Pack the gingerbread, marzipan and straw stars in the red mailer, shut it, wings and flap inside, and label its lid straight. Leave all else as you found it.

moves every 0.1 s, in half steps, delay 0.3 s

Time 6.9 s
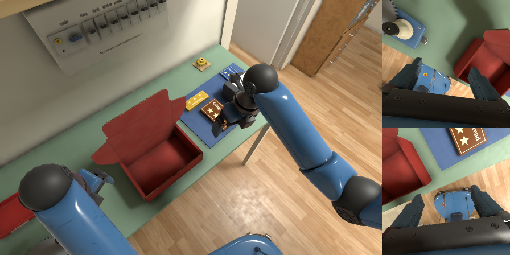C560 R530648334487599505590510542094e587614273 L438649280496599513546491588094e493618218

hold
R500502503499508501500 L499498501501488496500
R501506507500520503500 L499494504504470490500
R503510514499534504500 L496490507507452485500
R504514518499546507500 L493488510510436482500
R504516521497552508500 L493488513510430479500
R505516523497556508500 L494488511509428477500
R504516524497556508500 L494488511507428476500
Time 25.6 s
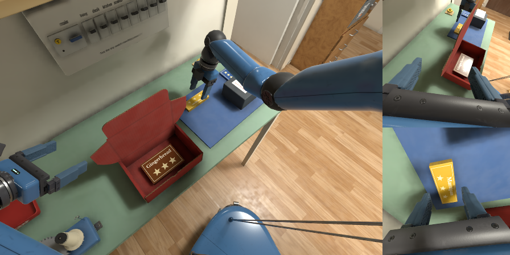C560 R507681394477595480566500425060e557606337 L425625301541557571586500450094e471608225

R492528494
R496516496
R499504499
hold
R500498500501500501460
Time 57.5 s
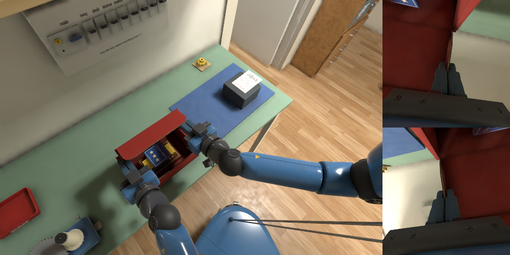C560 R491654344438527574423499436007e604621285 L449654308437528572425501434006e522624196

R513534487508496503500 L513534485506506509500
R511530492508494500500 L510530487501508507523
R507520496 L506520494500504503500
hold
hold
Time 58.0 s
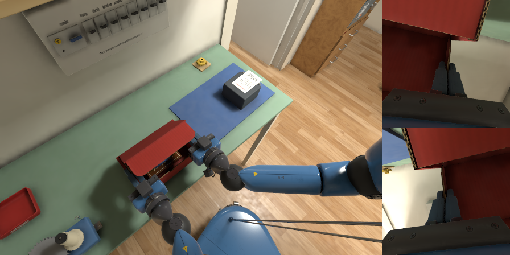C560 R495662340438517577422498437007e604621287 L453662304434518573426501433007e522623193

L500502500
hold
hold
hold
L511500483494500494500
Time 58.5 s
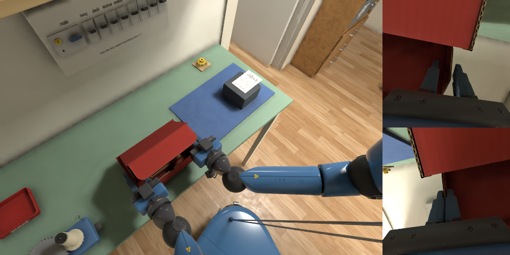C560 R495663339437517576423499436006e605621287 L453664303435517574425501434030e522623193

L524498465487500490500
L523498461486500489500
L514500466486500489500
L506500469485500487500
L506500466483500486500
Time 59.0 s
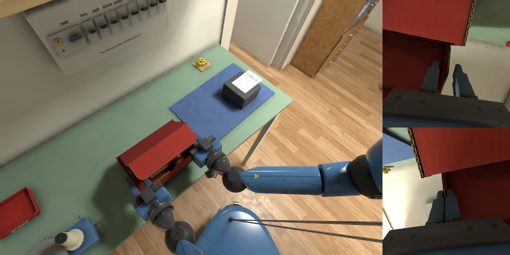C560 R495663339437517576423499436006e605621287 L457663298436525573425501434030e524622188

L507502462482500484540
L499502462482500479540
L488498465483500474540
L485496467485500473540
L488496467489500472536
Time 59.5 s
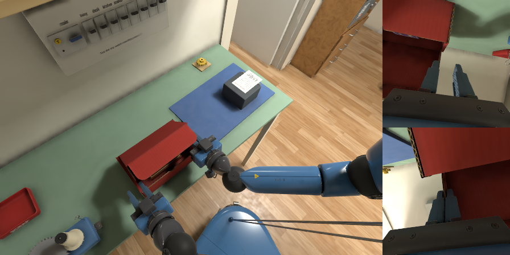C560 R495663339437517576423499436006e605621287 L459663288441545567426501433030e529620180

L497484466502498459500
L510470468517492446500
L520462475522488439500
L524462485519488437500
L524466493513486436500
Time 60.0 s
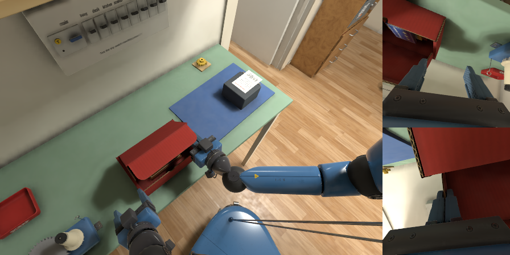C560 R495663339437517576423499436006e605621287 L457660278459565564430522432074e536620183

L524468502508484434500
L527470513499482434500
L529472521494480433500
L532476533488480436500
L534478543482478439500
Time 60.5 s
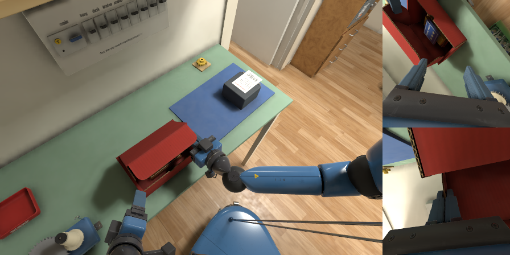C560 R495663339437517576423499436006e605621287 L464650276491571570467564431074e536621191

L535480555475476440500
L536482565471476442500
L537484578467476449500
L537486587464474454500
L537490592464474460500
